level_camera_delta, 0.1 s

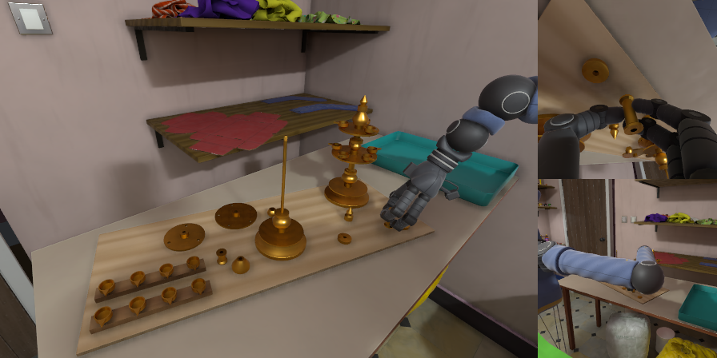R 315 428 555, -48 87 -3, -30 -20 -93, 2, tips 0 -15 159, 15 15 161, -15 4 157. Camera 478, 1 49 87, 100 -2 0

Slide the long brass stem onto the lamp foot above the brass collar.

R499497500500500500498t500510494i500486493m500498499
